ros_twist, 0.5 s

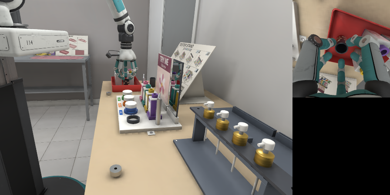R 398 365 80, 0 0 -100, 36 93 1, 48, tips 0 -32 147, 30 -10 146, 19 26 146, -18 26 147, -31 -10 147. Base. Camera 568 -597 299, -5 94 -33, 100 7 3

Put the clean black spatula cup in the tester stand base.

twist: {linear: {x: 0.079, y: 0.042, z: 0.068}, angular: {x: 0.00, y: 0.00, z: 0.00}}
gripper: {position: 0.048}
thumb: {thumb_x: 0.000, thumb_y: 0.000, thumb_z: 0.000}
index: {index_x: 0.000, index_y: 0.000, index_z: 0.000}
middle: {middle_x: 0.000, middle_y: 0.000, middle_z: 0.000}
ring: {ring_x: 0.000, ring_y: 0.000, ring_z: 0.000}
little: {little_x: 0.000, little_y: 0.000, little_z: 0.000}
cmd_vel: {linear: {x: 0.000, y: 0.000}, angular: {z: 0.000}}
